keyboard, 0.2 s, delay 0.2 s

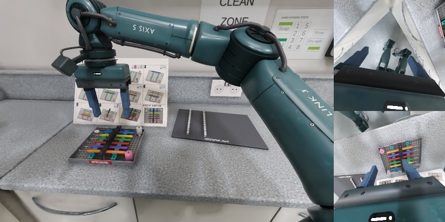R -146 170 315, 0 100 1, -100 0 7, 70. L -321 174 82, 0 100 0, 80 0 60, 110. Base. Head -19 28. Camera 1219, 0 47 88, 100 0 0

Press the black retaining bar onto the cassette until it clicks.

-
